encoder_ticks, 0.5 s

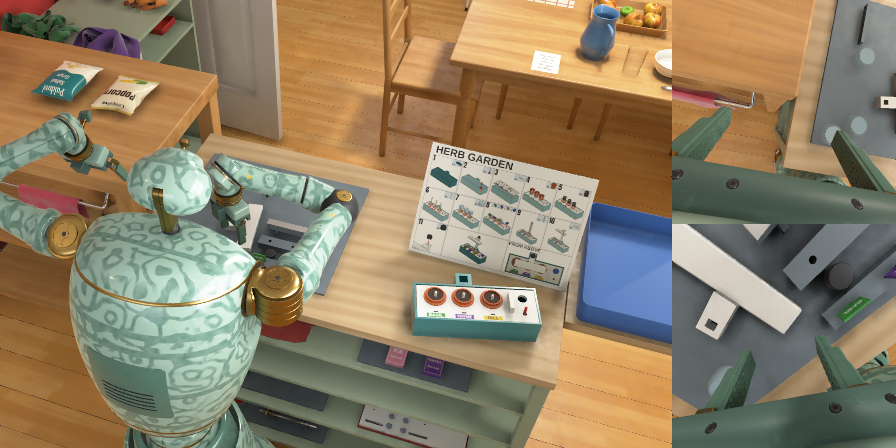R joints 100 12 -79 113 -135 127 87, 399 5 80, 0 0 -100, -51 -86 1, 66. L joints 136 89 -75 144 151 -127 102, 362 332 227, 44 -1 -90, 0 -100 1, 110. Torso joints 196. Base. Camera -709 -620 1391, 67 21 -72, 31 -95 2
3189,2180,1151,3335,512,3489,3034,66,3592,3055,1199,3684,3771,608,3208,110,196,0,0,2048

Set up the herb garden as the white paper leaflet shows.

3190,2180,1151,3335,512,3489,3034,66,3593,3056,1199,3685,3772,608,3209,110,196,-1,68,2052
